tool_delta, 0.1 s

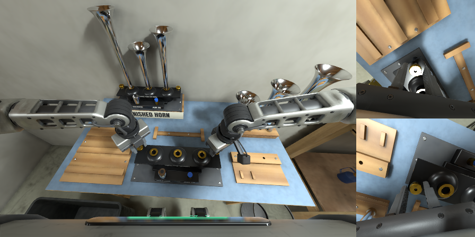R 153 450 193, 0 100 0, -87 0 -49, 34. L -157 449 209, 1 100 0, 74 0 67, 34. Base. Head 0 52. Camera 517, 0 78 62, 100 0 0

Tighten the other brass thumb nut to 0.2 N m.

R500500500500500440500 L500500500500500440500 B500500500
